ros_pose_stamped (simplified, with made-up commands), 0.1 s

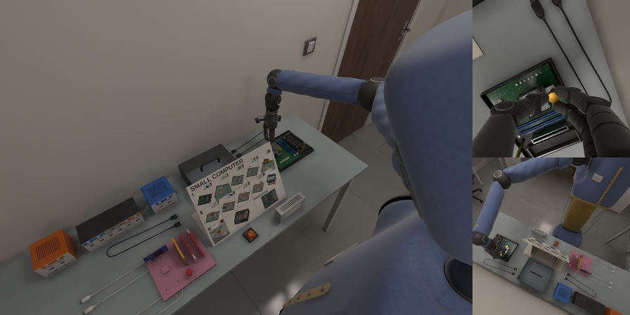R 815 -597 79, 0 -1 -100, 82 -57 0, 8, tips 0 -16 176, 15 15 178, -15 15 178. Base. Camera 135 196 1065, 52 -42 -74, -65 -76 -3
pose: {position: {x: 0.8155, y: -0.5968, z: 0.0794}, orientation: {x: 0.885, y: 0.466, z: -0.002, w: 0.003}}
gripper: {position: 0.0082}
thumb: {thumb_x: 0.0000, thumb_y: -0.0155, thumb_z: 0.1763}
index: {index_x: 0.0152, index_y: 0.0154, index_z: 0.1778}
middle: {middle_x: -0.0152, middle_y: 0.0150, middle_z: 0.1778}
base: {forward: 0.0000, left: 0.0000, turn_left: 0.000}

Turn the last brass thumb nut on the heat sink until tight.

pose: {position: {x: 0.8167, y: -0.5949, z: 0.0793}, orientation: {x: 0.962, y: 0.271, z: -0.003, w: 0.001}}
gripper: {position: 0.0000}
thumb: {thumb_x: 0.0000, thumb_y: -0.0083, thumb_z: 0.1735}
index: {index_x: 0.0152, index_y: 0.0103, index_z: 0.1760}
middle: {middle_x: -0.0152, middle_y: 0.0097, middle_z: 0.1766}
